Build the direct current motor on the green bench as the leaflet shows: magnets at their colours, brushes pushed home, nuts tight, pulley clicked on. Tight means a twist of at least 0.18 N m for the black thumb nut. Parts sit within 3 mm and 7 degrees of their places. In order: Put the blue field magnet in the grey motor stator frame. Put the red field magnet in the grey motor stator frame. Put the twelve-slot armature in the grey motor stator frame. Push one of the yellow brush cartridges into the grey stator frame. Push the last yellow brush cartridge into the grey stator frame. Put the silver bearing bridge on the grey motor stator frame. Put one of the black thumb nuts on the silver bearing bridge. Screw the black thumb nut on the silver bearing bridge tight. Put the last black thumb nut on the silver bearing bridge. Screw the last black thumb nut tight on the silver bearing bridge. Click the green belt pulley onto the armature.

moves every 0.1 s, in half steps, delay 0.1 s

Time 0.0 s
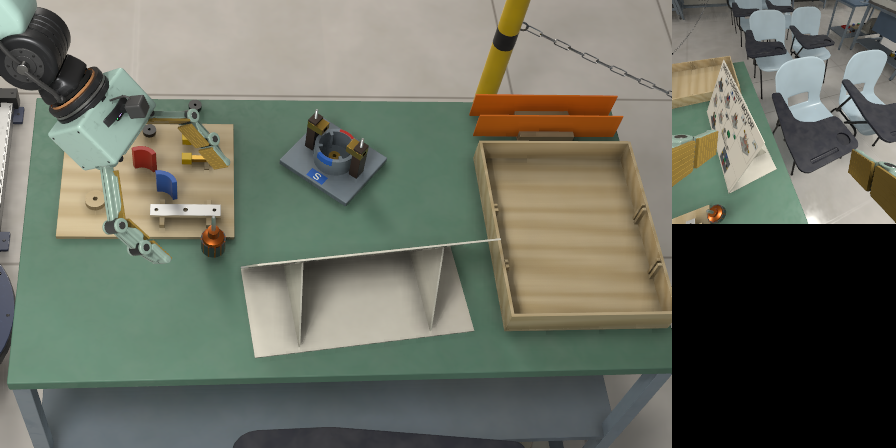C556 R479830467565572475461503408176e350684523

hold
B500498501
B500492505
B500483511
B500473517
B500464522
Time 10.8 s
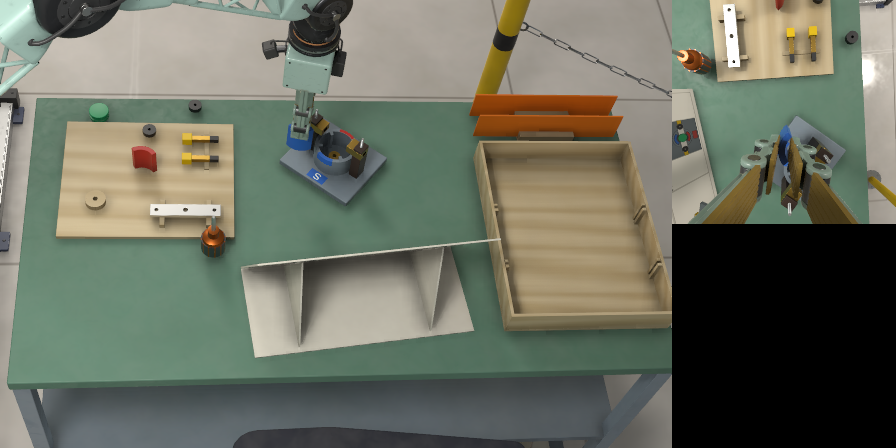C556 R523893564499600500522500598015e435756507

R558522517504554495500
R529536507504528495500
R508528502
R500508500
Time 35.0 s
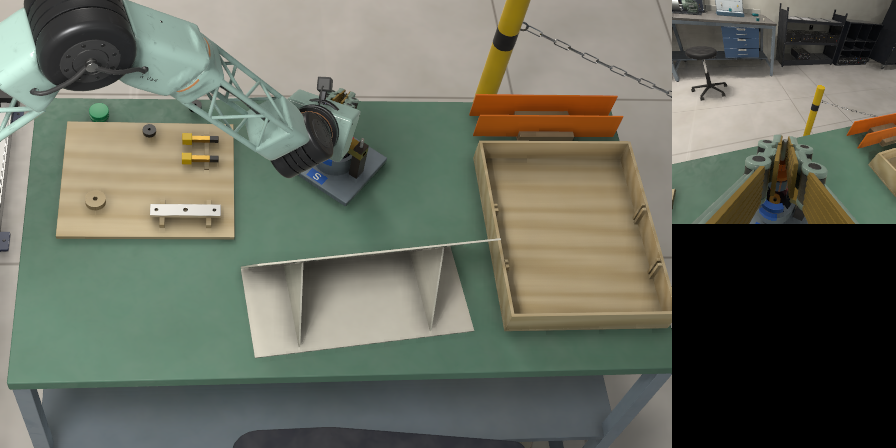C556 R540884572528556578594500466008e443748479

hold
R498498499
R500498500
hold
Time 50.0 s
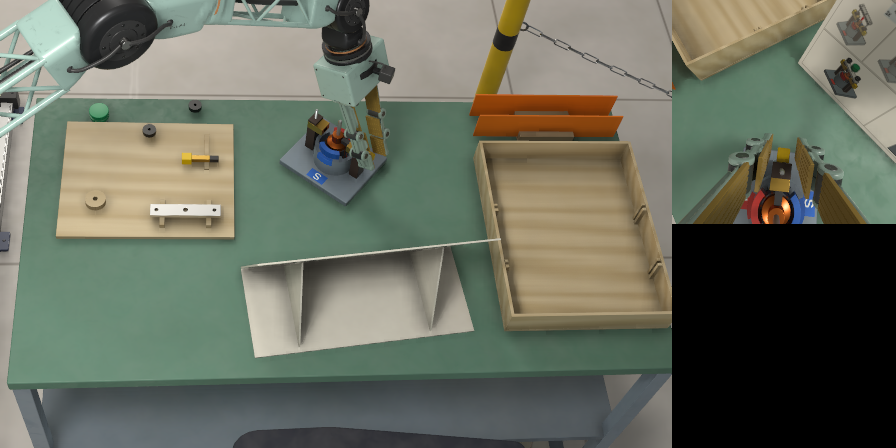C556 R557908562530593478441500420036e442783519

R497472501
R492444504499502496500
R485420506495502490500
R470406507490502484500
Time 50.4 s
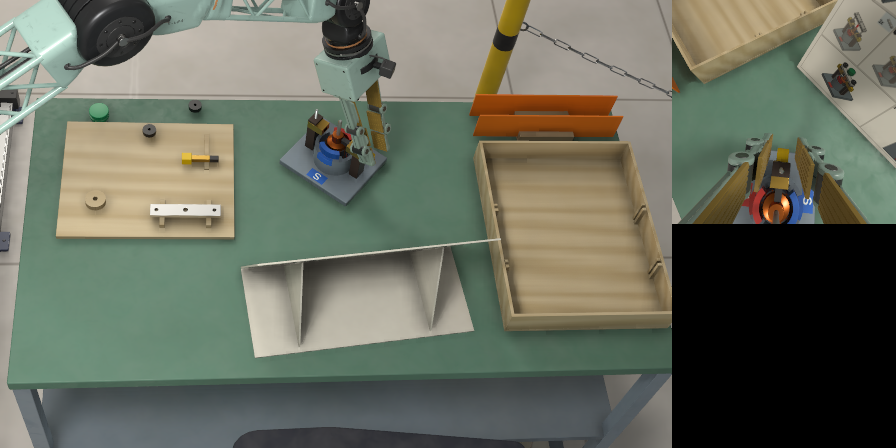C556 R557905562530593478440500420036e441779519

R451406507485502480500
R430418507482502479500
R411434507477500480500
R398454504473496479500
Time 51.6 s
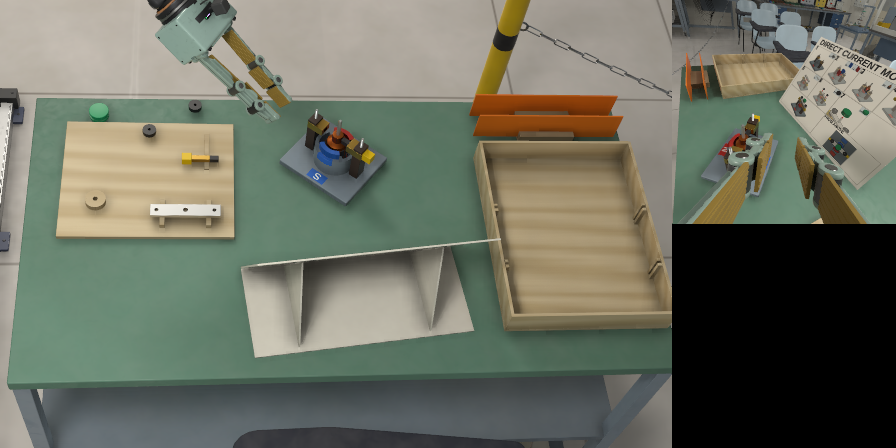C556 R504881565574557464458497409037e396742535

R392540500494472492500
R394544501497472497500
R396548502500472500500
R397552500503472503500
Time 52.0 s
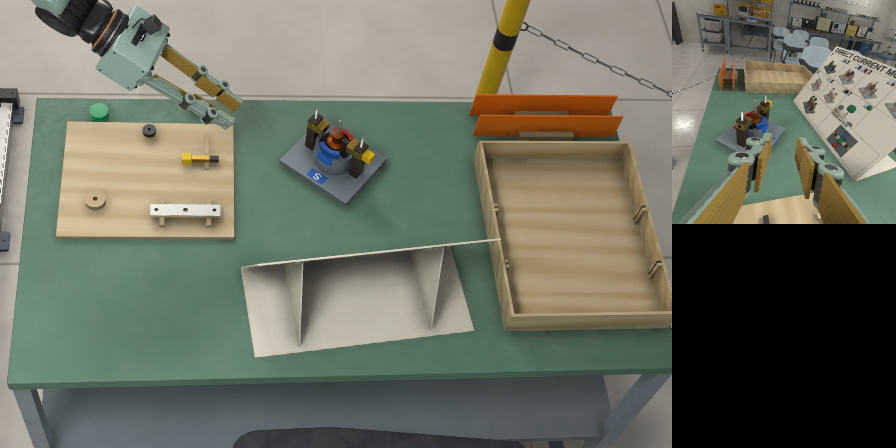C556 R482889566585549480479497402037e385740541

R399556499504474508500
R404560498503476511500
R410564500502480513500
R435562500500484513500
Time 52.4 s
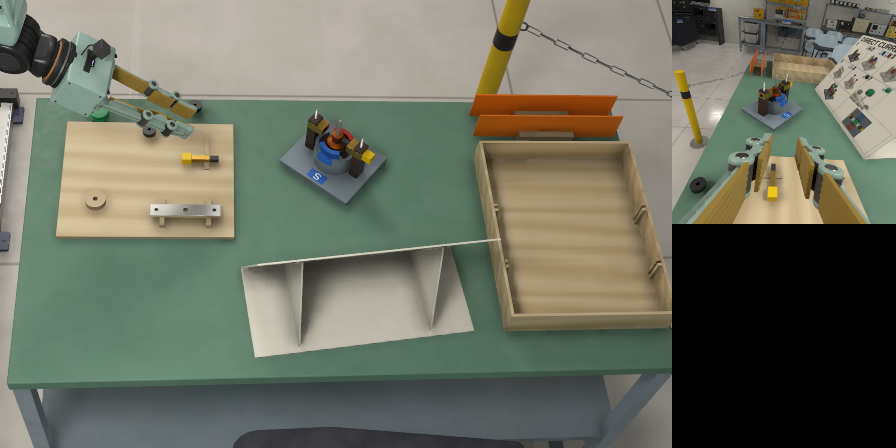C556 R461899566586551499499500400036e377741546

R472556501
R498540499500498506500
R504520501
hold
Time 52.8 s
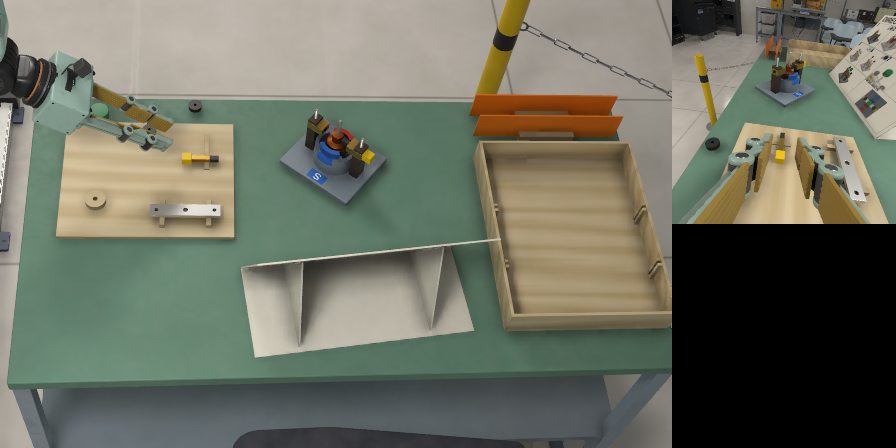C556 R453910566584555505506500400037e377747551

hold
hold
hold
R508514501
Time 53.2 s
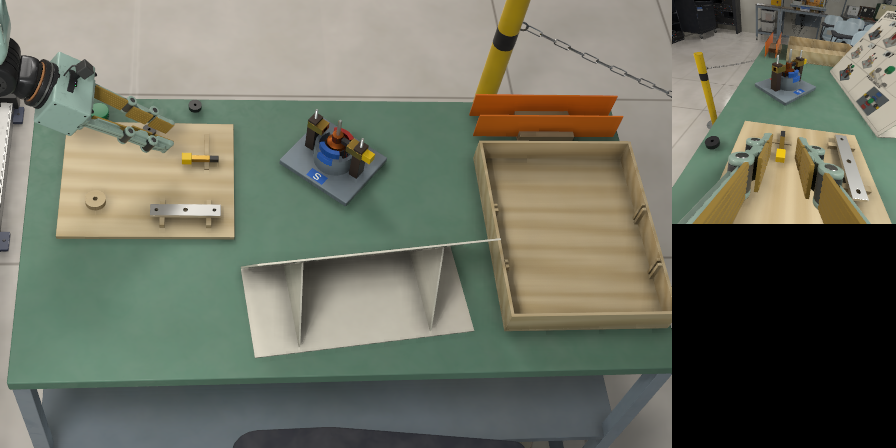C556 R453911566583555505506500400036e378746551

R515528501
R525546502
R527552502500498500500
R527552502
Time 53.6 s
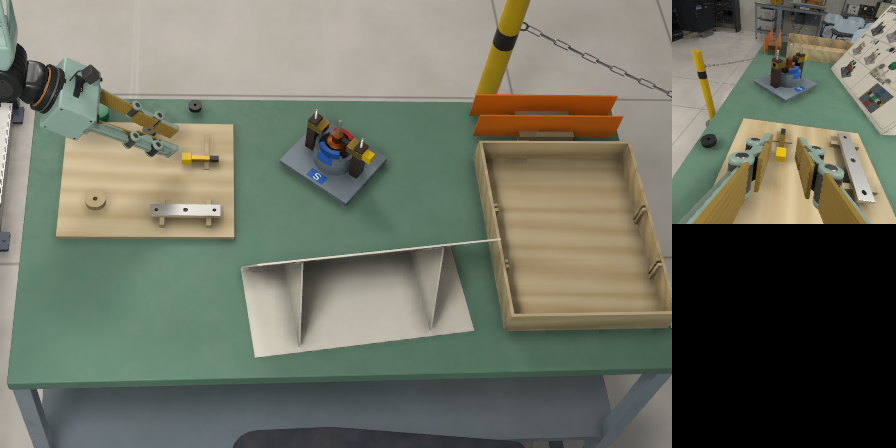C556 R456916566583556505506500400036e381751553

R523544501
R516530501
R513522500
hold
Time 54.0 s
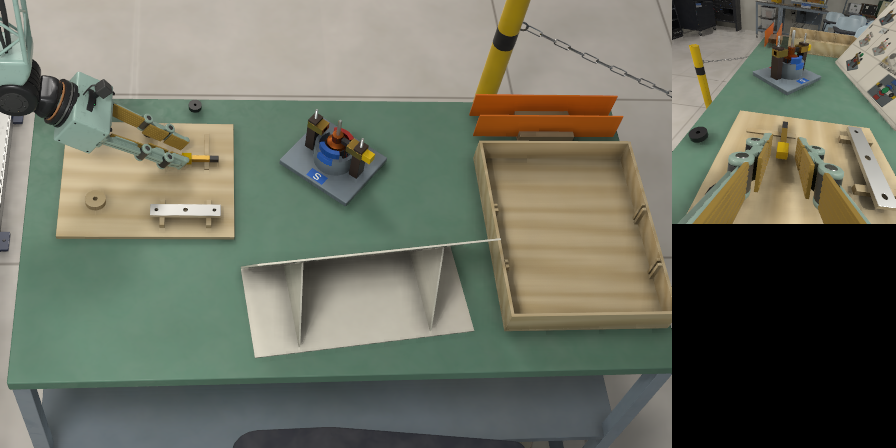C556 R461925567583556505506500400036e387760556

hold
R500500500
hold
hold
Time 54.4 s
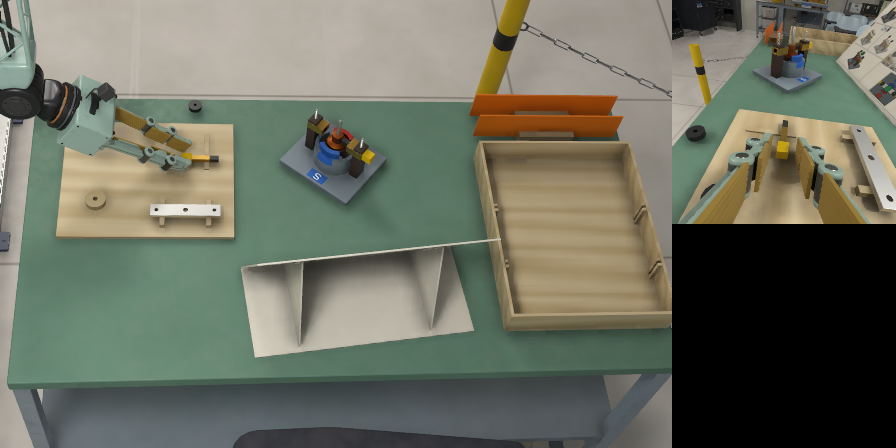C556 R461926566583556506507500400036e388761556

hold
R500500500500500500472
hold
hold
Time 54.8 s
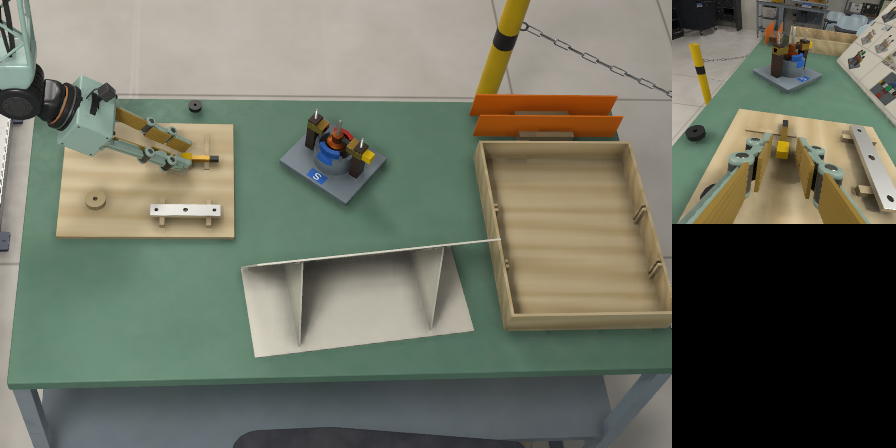C556 R461926566583556506507500400034e388761556

hold
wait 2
R500496500
R500480500
R500460500
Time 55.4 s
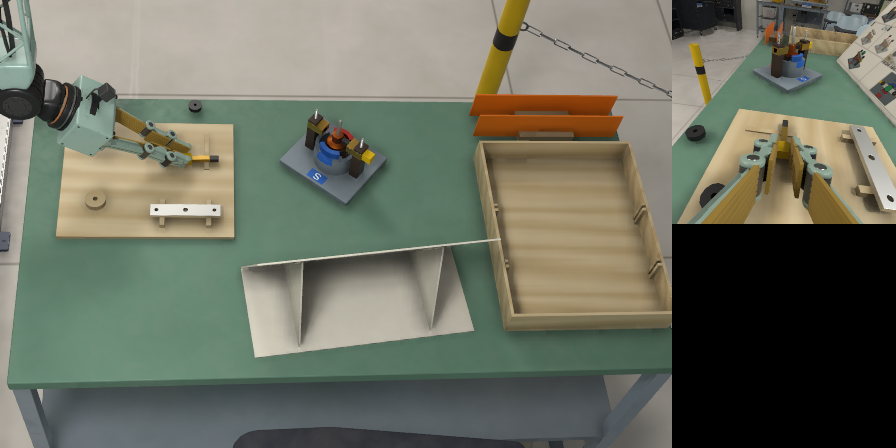C556 R461926566583556506507500400017e388761556

R500450500
R500454500
R500474500
R500490500
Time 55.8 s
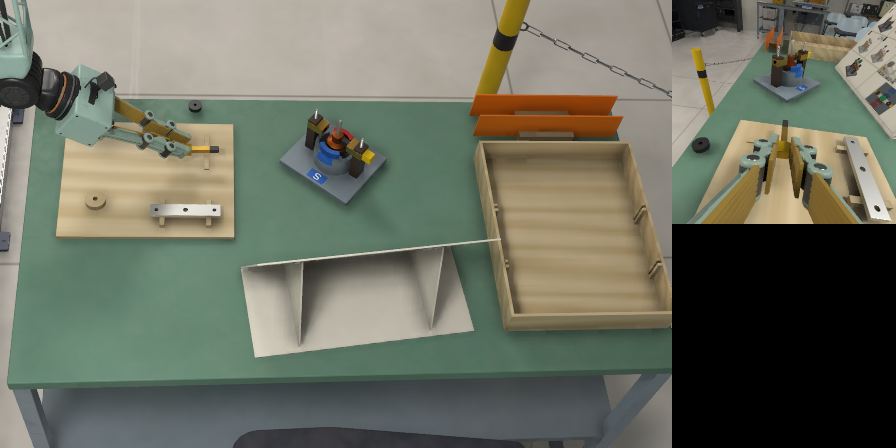C556 R461918567583556506507500400017e386753551

hold
hold
R513496511499504496500
R529494526497508491500
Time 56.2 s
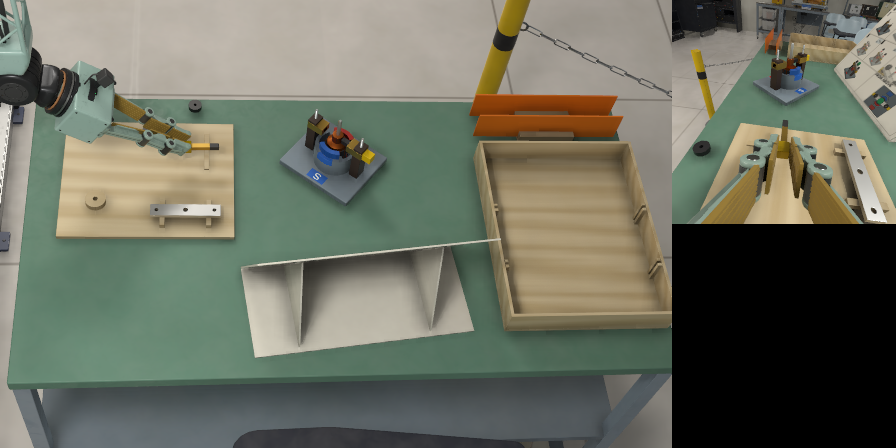C556 R461916567583556506507500400017e385752551

R552492547494516485500
R564486561494524481500
R574484571492532480500
R573484572493538483500
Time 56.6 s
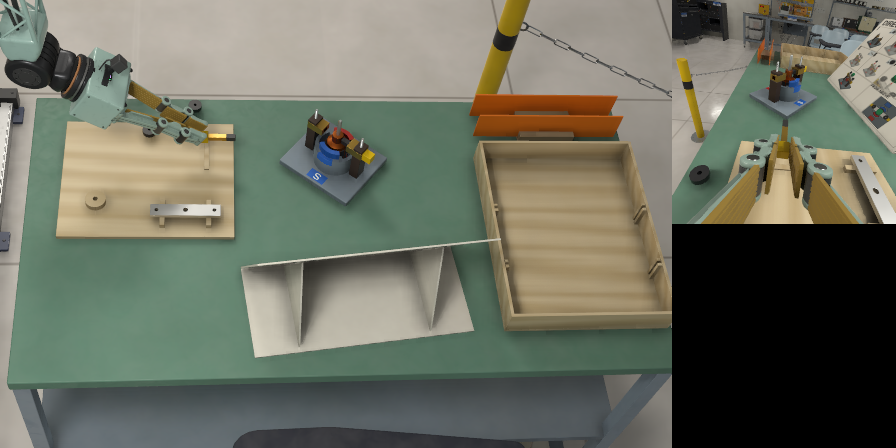C556 R471915574587549495496497400017e385758555

R570486567496540488500
R569486565502540494500
R567486560506536500500
R568488556511534506500
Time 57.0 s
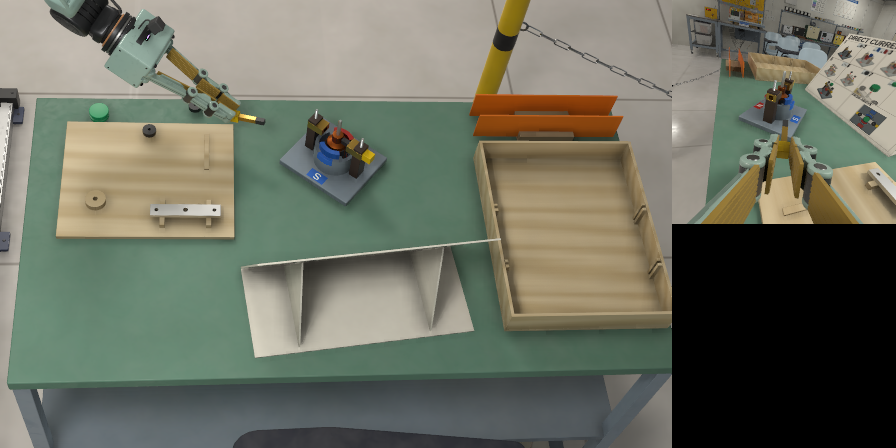C556 R485912588584543467466494406017e387773564

R573488547516530508500
R579488541520528511500
R573490522516518508500
R556496497509506503500
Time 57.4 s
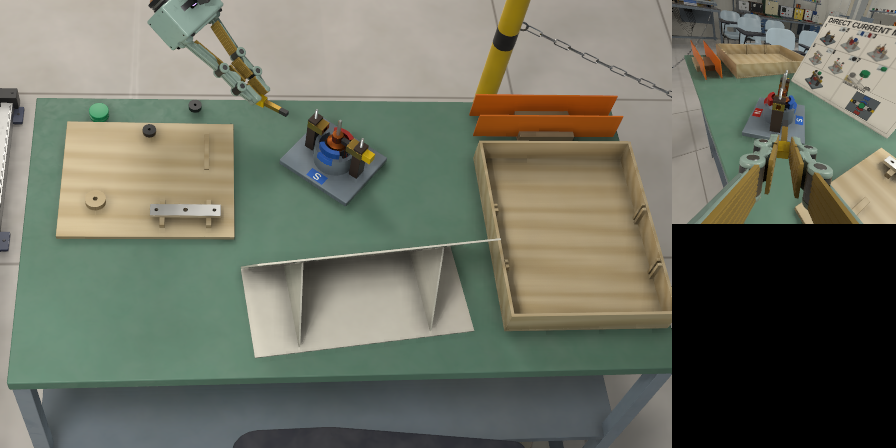C556 R500909598569552451443498418017e396786564

R532498487
R513500494501496496500
hold
hold
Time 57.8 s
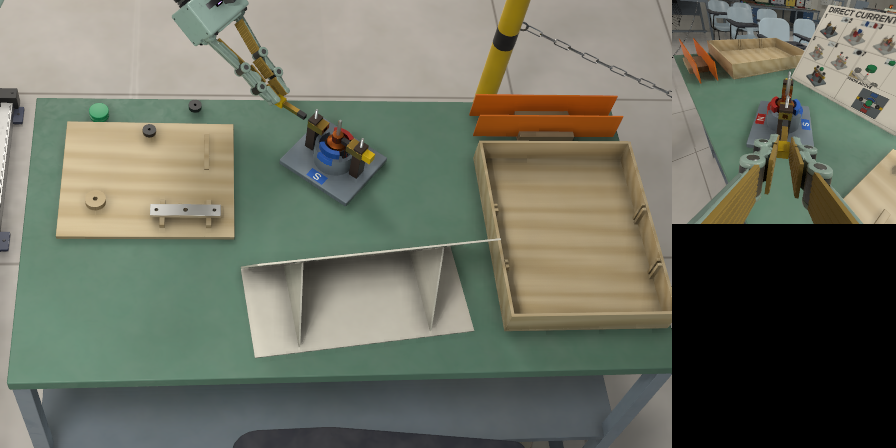C556 R508909597567555451441500419017e401787562

hold
R511500493
R520500485502500501500
R522500484
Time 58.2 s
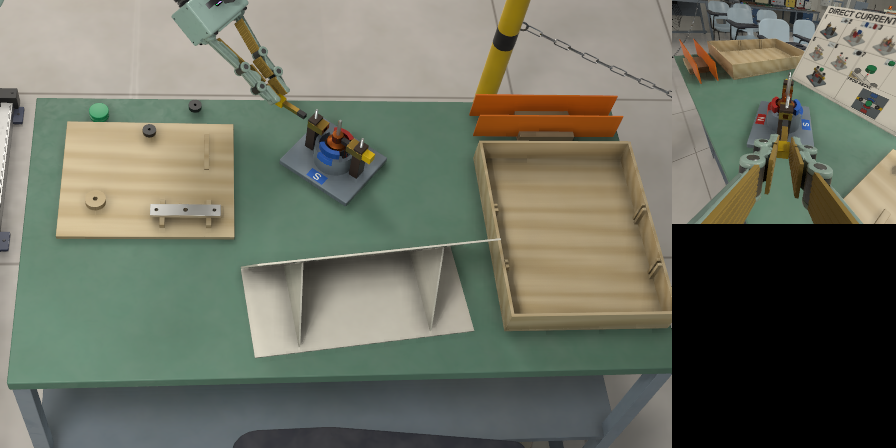C556 R508909597567555450441500420017e401788562

R516498489502498501500
hold
R503500497
hold
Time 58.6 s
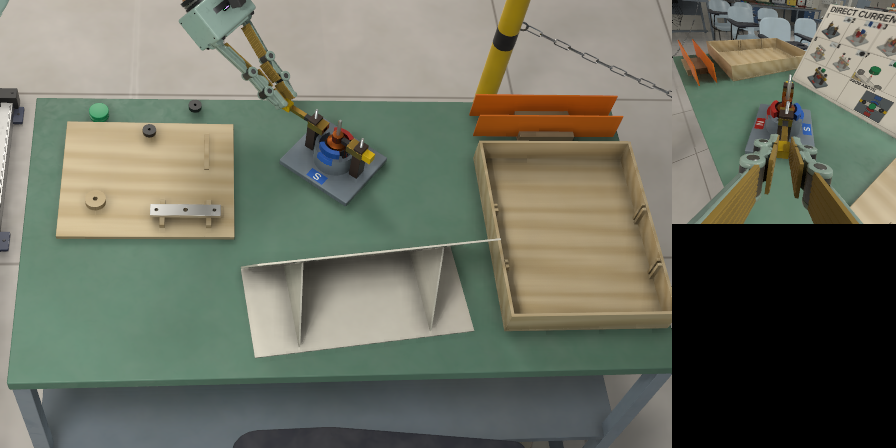C556 R511909594567556451441501419017e403786560

hold
R514500490
R530498480
R544500470
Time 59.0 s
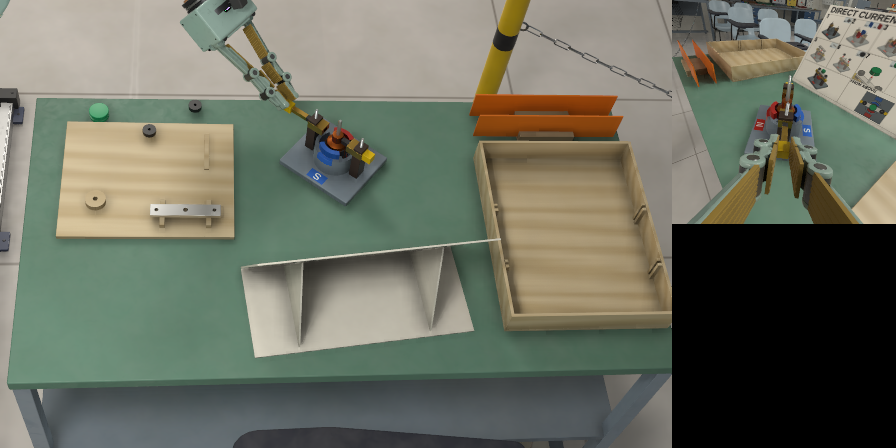C556 R512909594567556451441501419017e404787559

R544500468
R536500474
R522500484
R509498492
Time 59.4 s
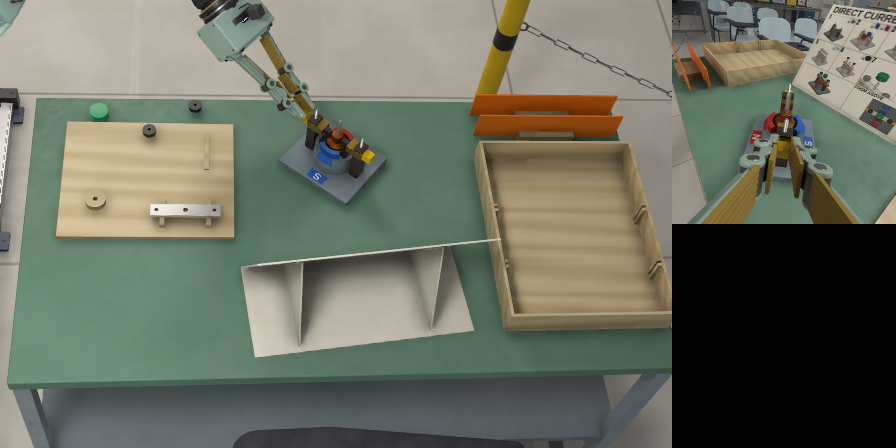C556 R521909587567556452441501419017e409786556

hold
R503500499
hold
hold
R503500499500500500527
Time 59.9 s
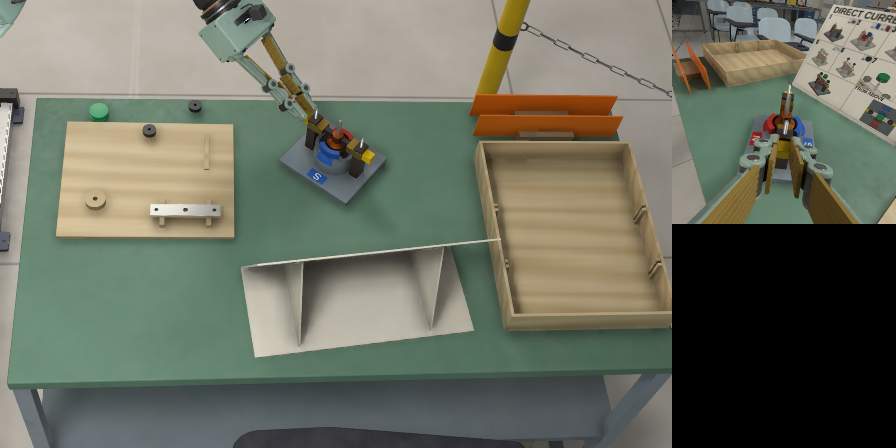C556 R522909587567556451441501419017e410787555

hold
hold
hold
hold
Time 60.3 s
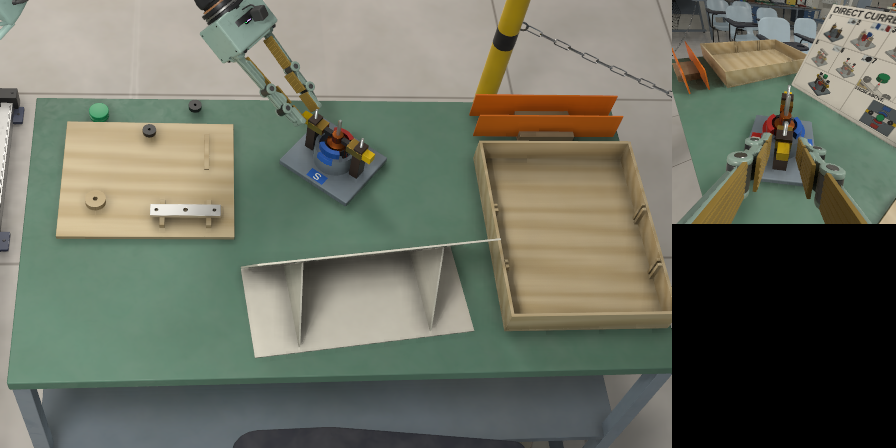C556 R522909587567556451441501419044e410787555

hold
R497490501
R492474504
R478460497497498497500
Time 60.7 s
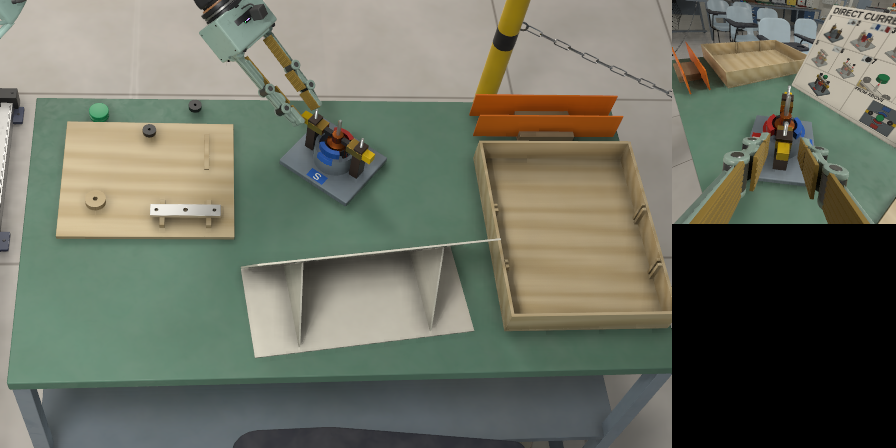C556 R522908587567556451441501419044e410786555

R458456482491494495500
R439466461486488491500
R426478444482482490500
R419492433480478489500
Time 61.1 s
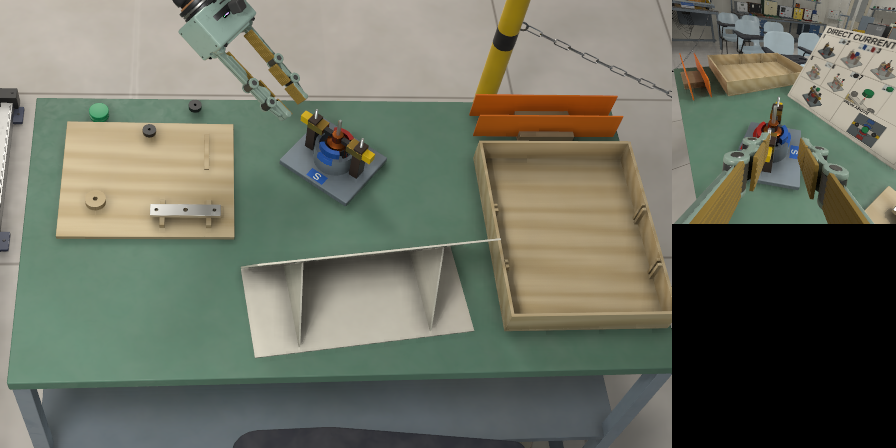C556 R512900582573550453447499415045e404776554

R416498428482474490500
R416500428484472491500
R418500429487472494500
R421504428492472499500
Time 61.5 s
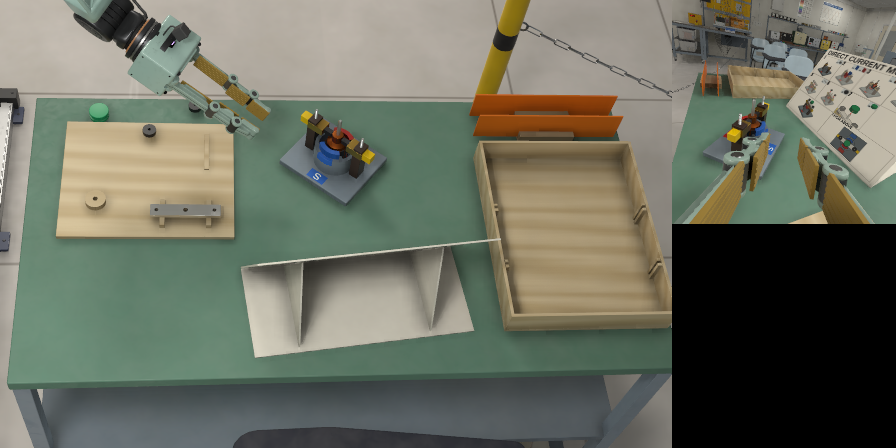C556 R495899568586539467467493406045e395762552

R419506427497472503500
R419508427501472509500
R419512427504474512500
R422514424507478517500
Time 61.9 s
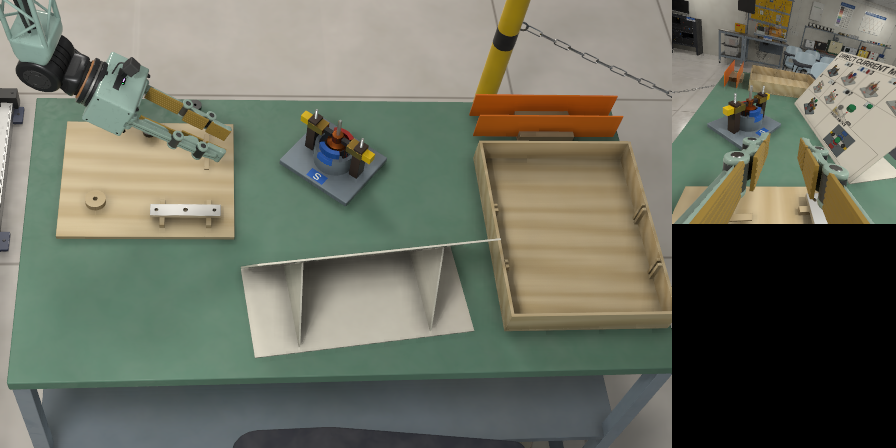C556 R478900554591540488490492401045e390751547

R423518426508482520500
R426520425508486521500
R429526428506490521500
R449534443505494518500
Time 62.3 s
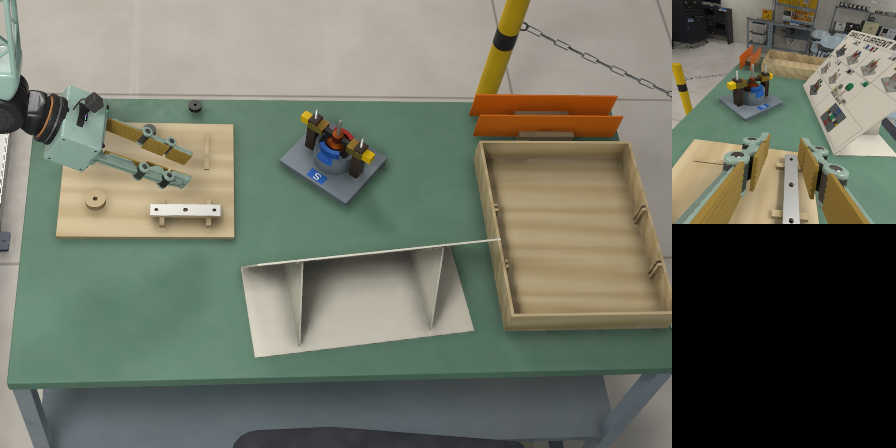C556 R462903539586551503505499400044e391743540

R481538468502498513500
R504532487
R507518498
hold
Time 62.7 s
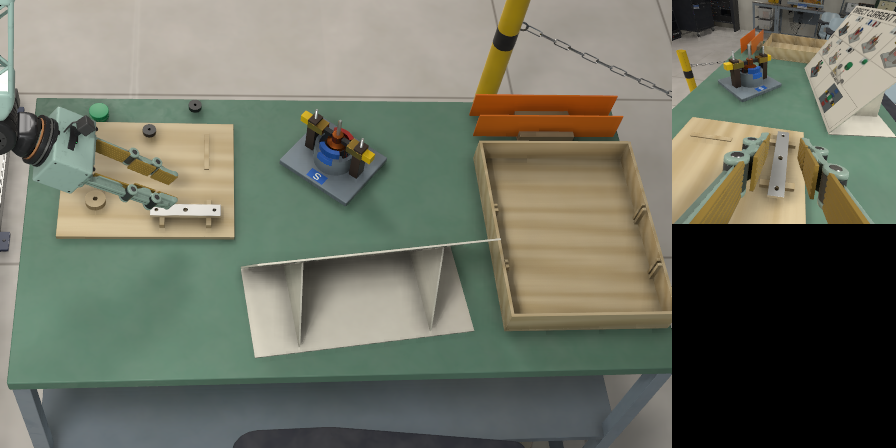C556 R458910533582557506507501400045e396744538

R500500500499502502500
hold
hold
hold
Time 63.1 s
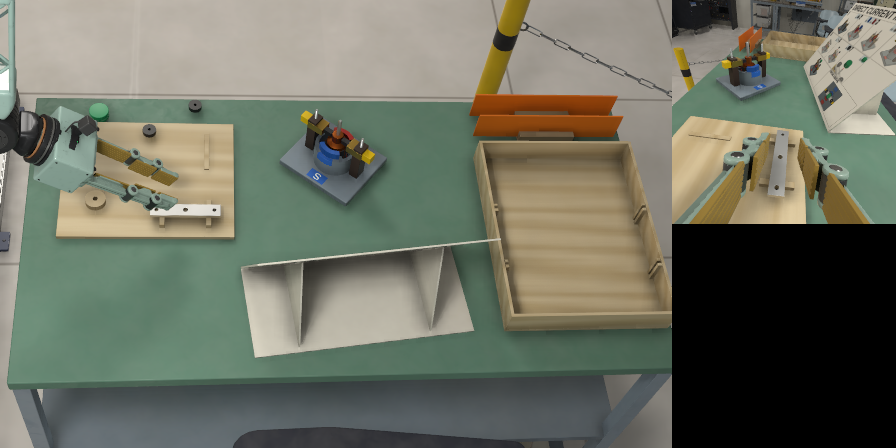C556 R458910533582557505506500400044e396744538

R508514501
R515528501
R525546502
R527550502
R527550502
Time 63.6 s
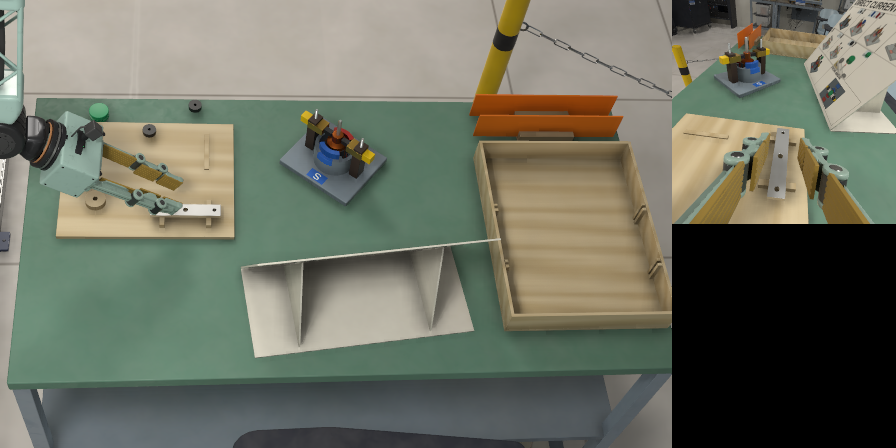C556 R461915533582557505506500400044e400749539

R520542502
R515530501
R512524502
R506512500
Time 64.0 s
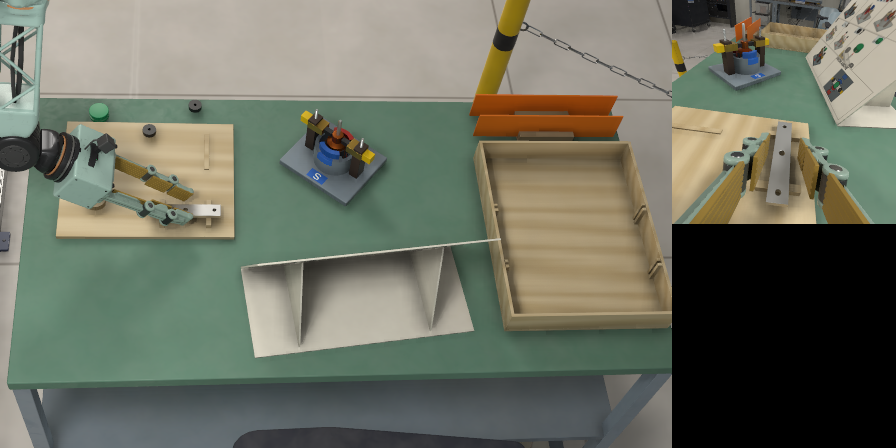C556 R465924534582557505506500400045e406759542

hold
hold
hold
hold
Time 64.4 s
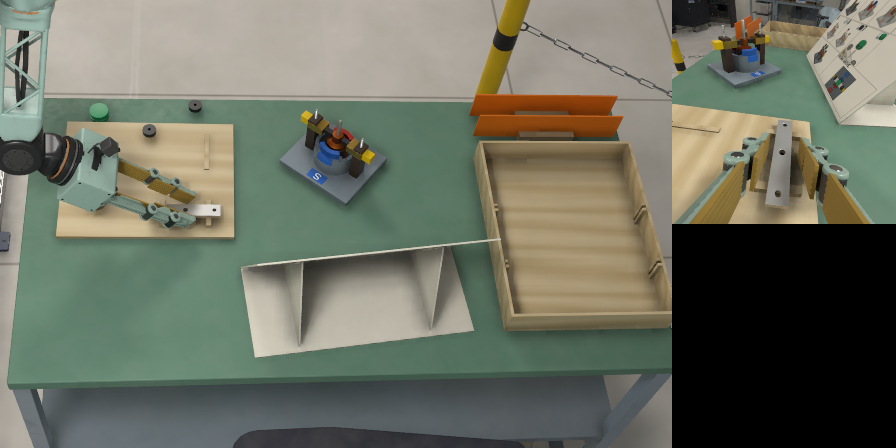C556 R466925534582557505506500400045e407760542

R500500500500500500470
hold
hold
hold
hold
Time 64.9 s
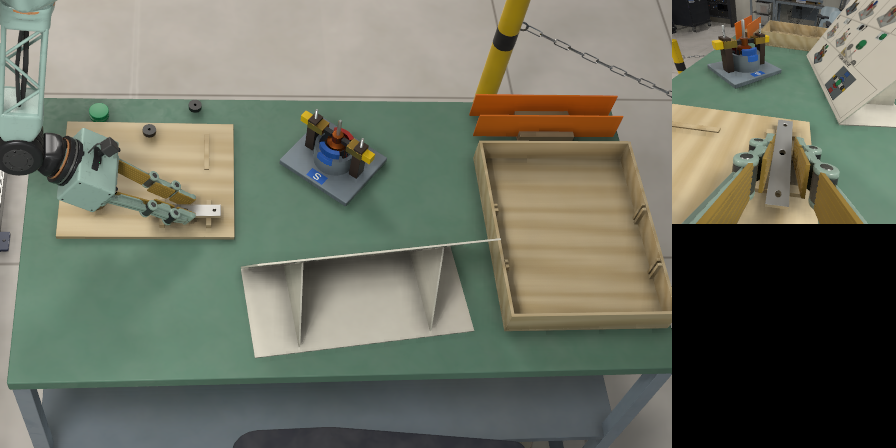C556 R466925534582557505506500400029e407760542

hold
R500490500
R500470500
R500454500
R500450500
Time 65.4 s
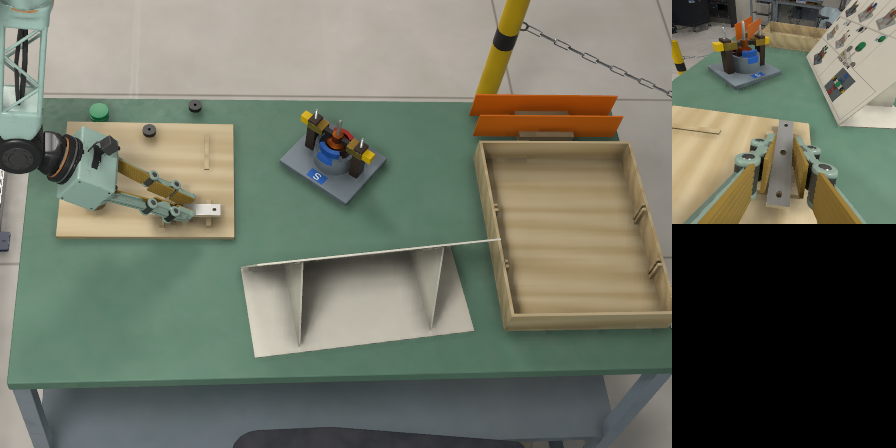C556 R466923534582557505506500400026e406758541

R500462500
hold
hold
hold
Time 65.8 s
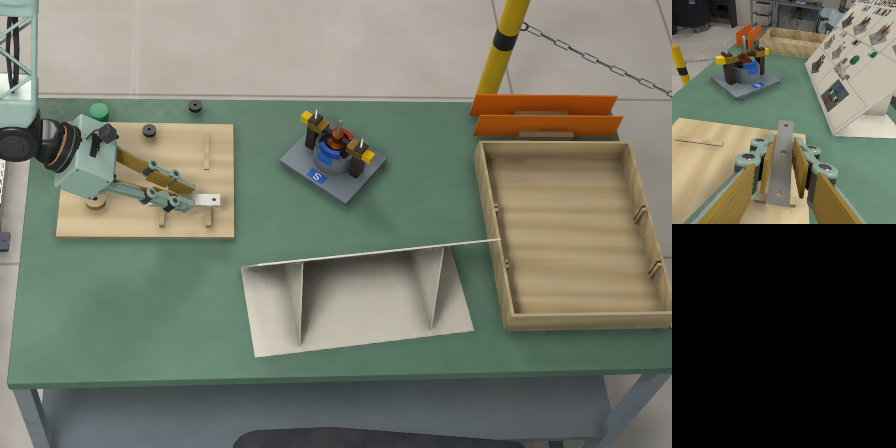C556 R466915533581558505506500400026e403749536

hold
R514484509499502496500
R532468519497504491500
R557454531492510485500
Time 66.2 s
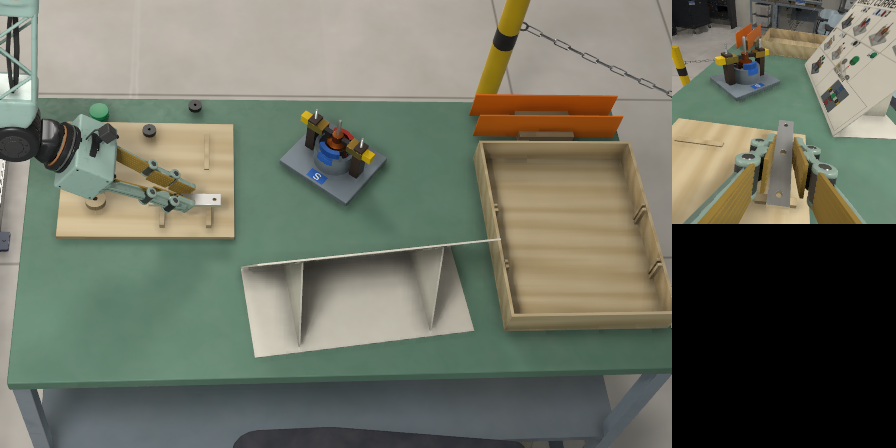C556 R467915534582556505506500400026e403749537

R577452542489514482500
R591454551488520479500
R594454554488524479500
R593456556489528482500
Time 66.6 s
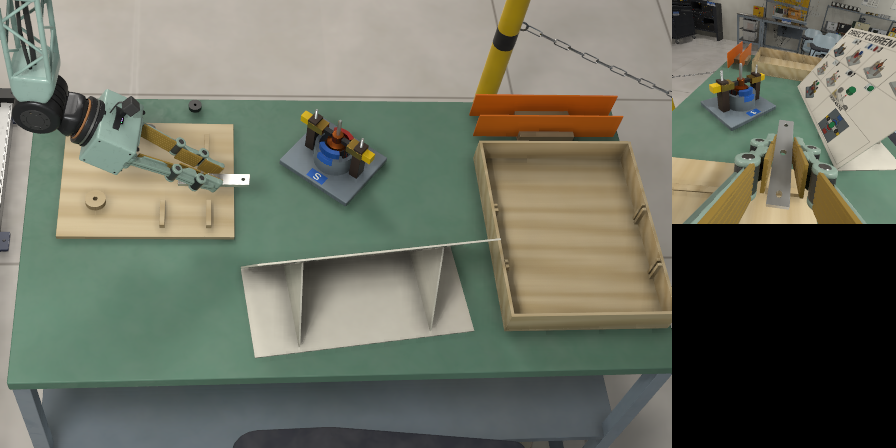C556 R479907540587549496499494400026e400748538

R593460556492532487500
R595462557496534492500
R595464557501532498500
R598466555506530502500
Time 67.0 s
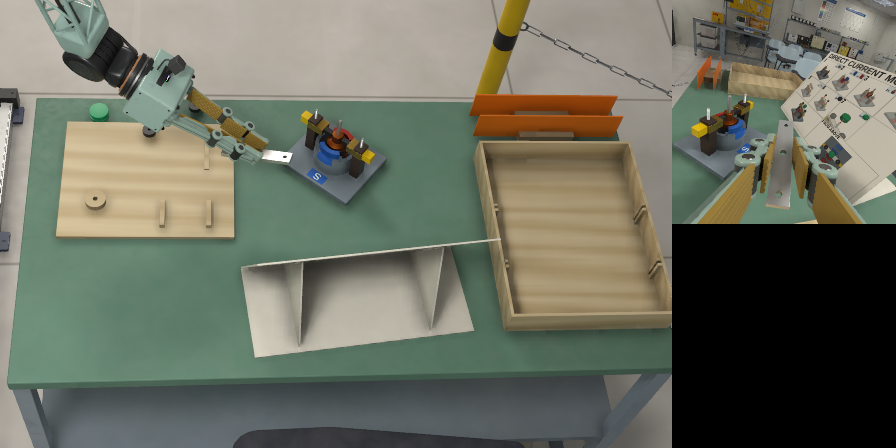C556 R498898551587540473476488404026e400754542

R600468556511528504500
R601470556515526505500
R600474556518522508500
R600480556523516507500
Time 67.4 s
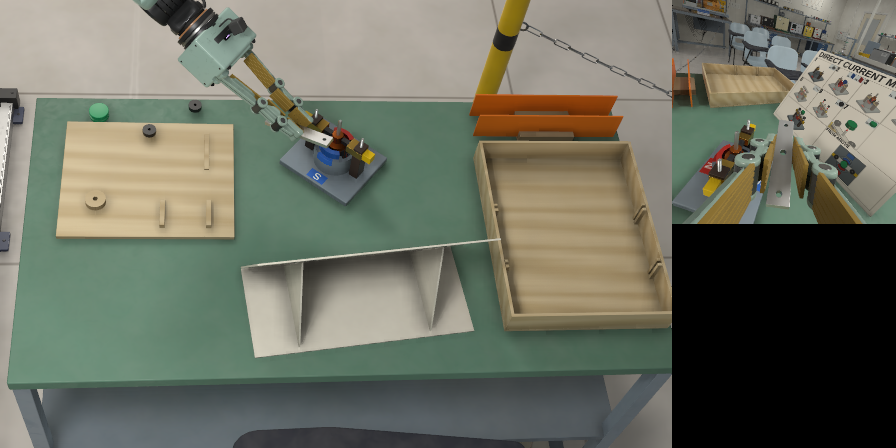C556 R520891564575546452451491414026e408763544

R594492552523510506500
R566512536516502501500
R534530518508498496500
R511526504
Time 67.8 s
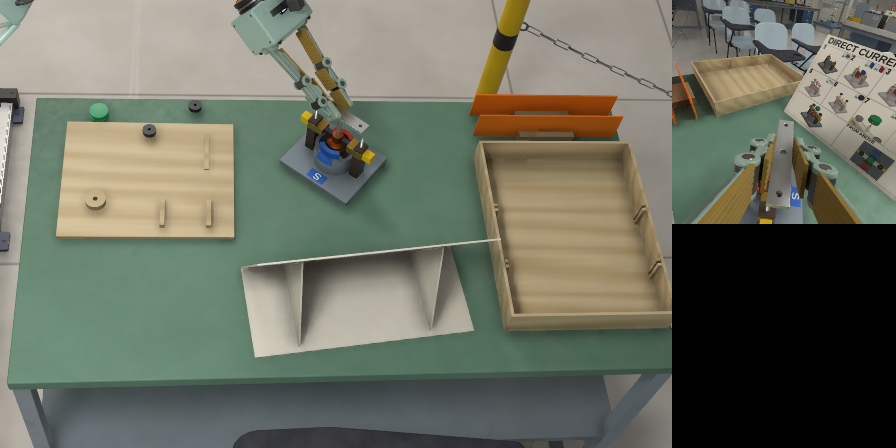C556 R538889574564558451440497420026e417775543

R502512501501496496500
hold
hold
hold
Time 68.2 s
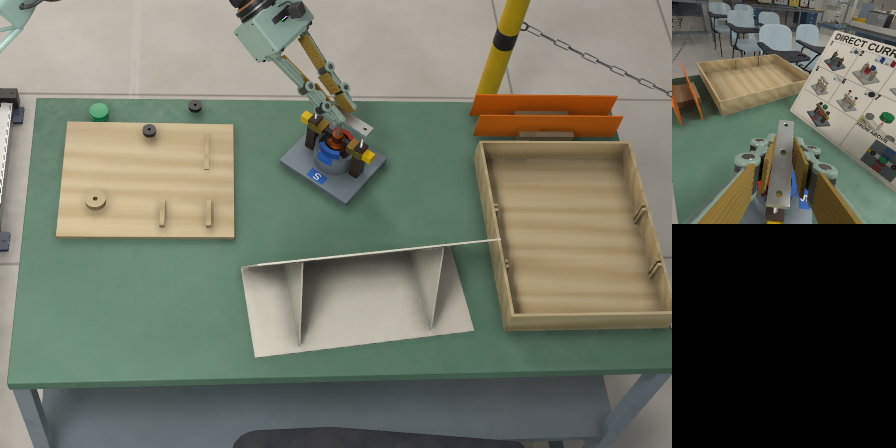C556 R539893575567557452442500418026e417776543

hold
hold
R500510500
R500522500
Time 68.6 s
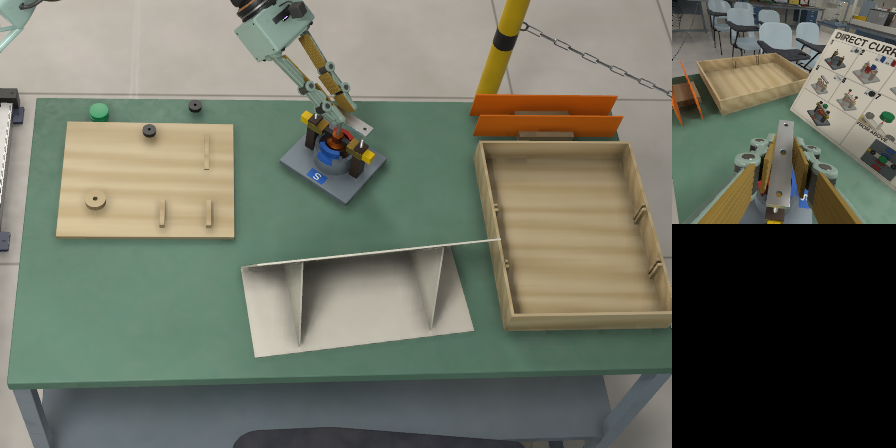C556 R539893575567557453442500418026e418776543

R500526500
R500522500
R500518500
R500518500
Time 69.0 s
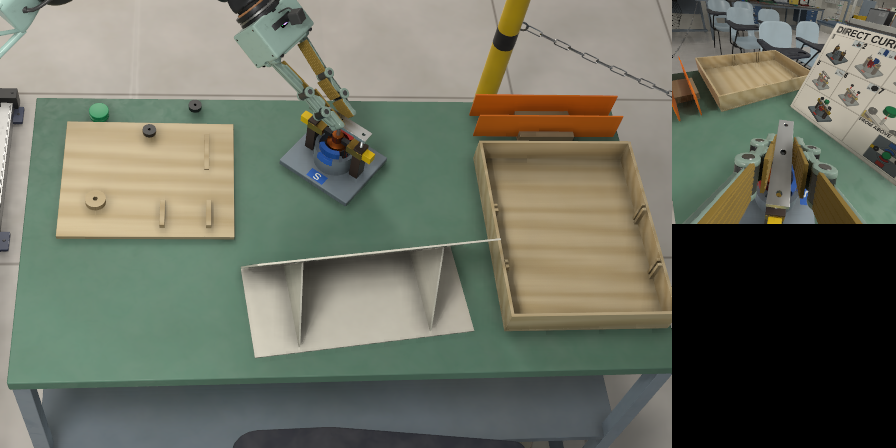C556 R539897575567557453442500418026e418779544

R501512498
hold
hold
R500514500
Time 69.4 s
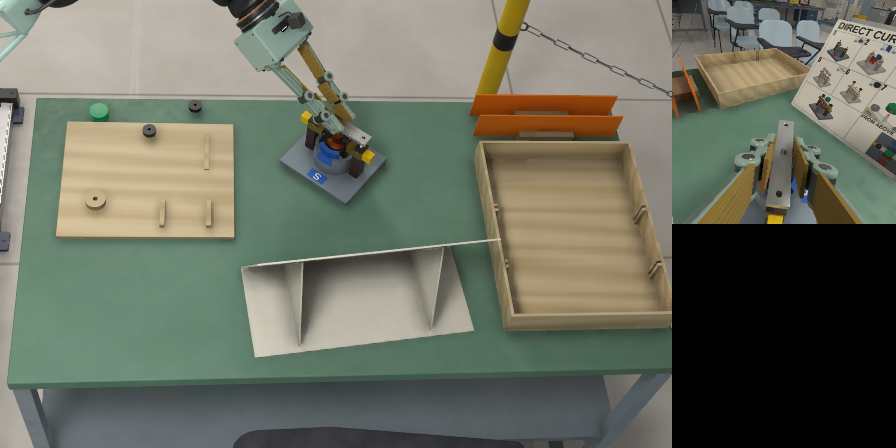C556 R539899575567557453442500418026e419780545

R500528500
R500532500
R500520500
R500510500
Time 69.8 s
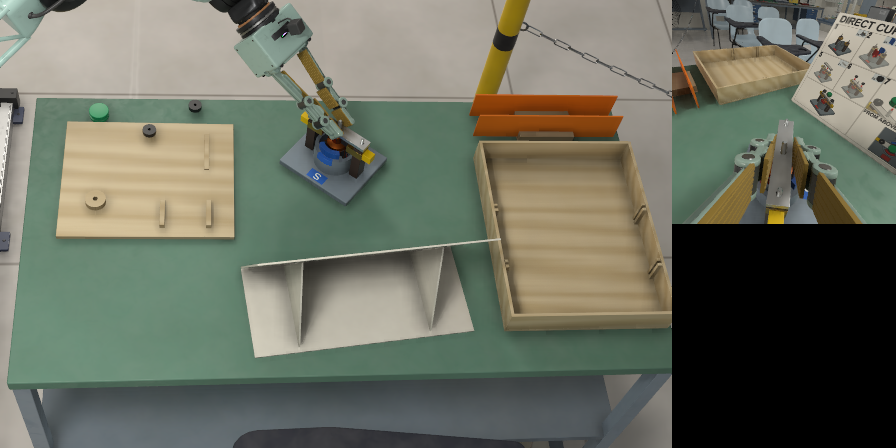C556 R539904575567557452442500419026e420783545

hold
hold
R500502500
hold
hold
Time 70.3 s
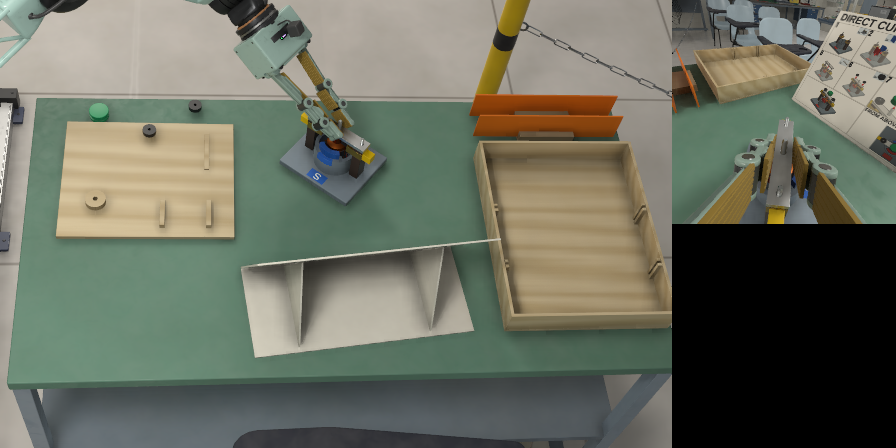C556 R539905575567557453442500418026e420784546

R500502500499500502518
hold
hold
hold
hold
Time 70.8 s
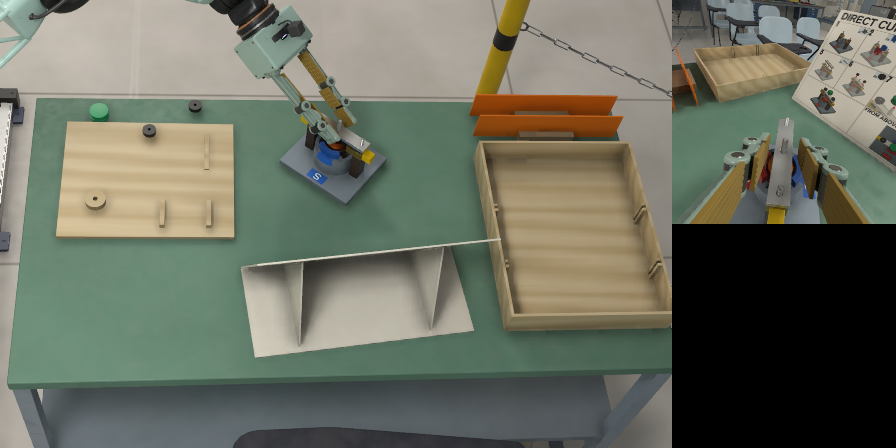C556 R539905575567558452442499418044e420784546

hold
R497490501
R492474504
R487454508
R486442512
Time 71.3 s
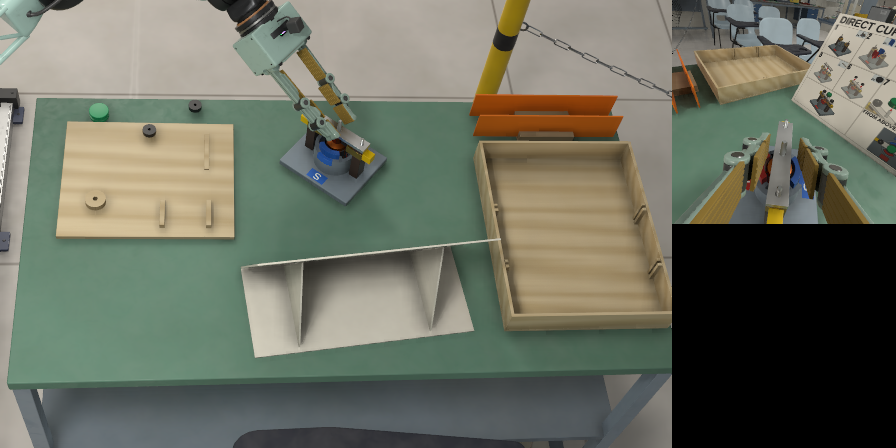C556 R539903575567557453442499418044e419783545

R469446517500498506500
R441464525500492519500
R416484531502488532500
R404500536503484543500
